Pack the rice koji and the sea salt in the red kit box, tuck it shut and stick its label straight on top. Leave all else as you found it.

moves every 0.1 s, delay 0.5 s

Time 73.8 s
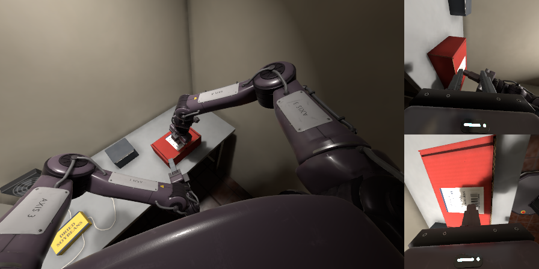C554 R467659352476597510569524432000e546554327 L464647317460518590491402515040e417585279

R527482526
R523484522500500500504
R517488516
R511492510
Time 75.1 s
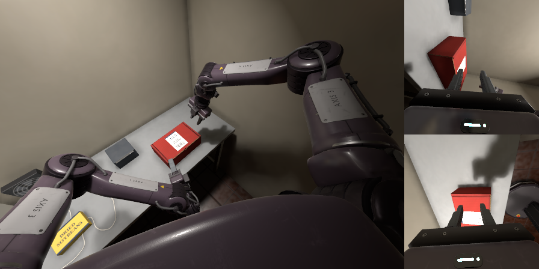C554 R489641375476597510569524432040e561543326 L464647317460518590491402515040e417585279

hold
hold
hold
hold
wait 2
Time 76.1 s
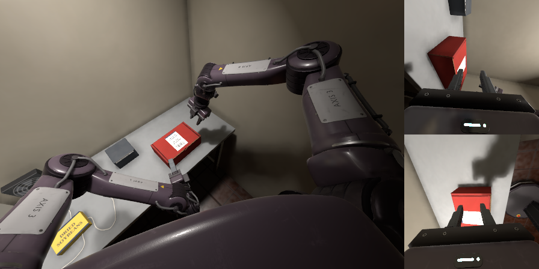C554 R489642375476597510569524432040e561543326 L464647317460518590491402515040e417585279

hold
hold
hold
hold
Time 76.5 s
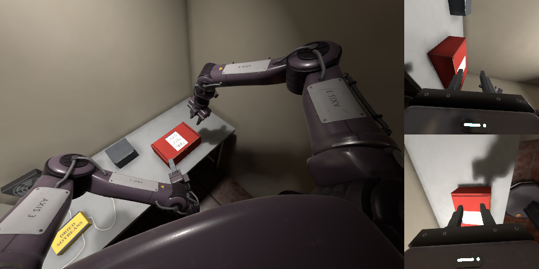C554 R489642375476597510569524432040e561543326 L464647317460518590491402515040e417585279

done
